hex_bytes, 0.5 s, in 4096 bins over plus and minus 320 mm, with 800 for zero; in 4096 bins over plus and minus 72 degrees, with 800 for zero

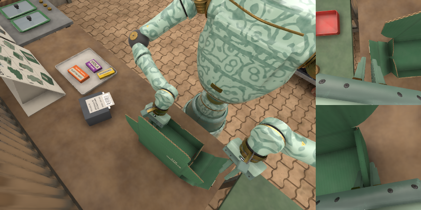R 12 750 319, -29 90 -33, -76 0 65, 9. L 268 598 105, -26 92 -29, -51 13 85, 15. Base. Camera 773, 6 85 52, 100 -7 0

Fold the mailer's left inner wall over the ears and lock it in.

800800800800800800F147056E49868E6855622E40800800800
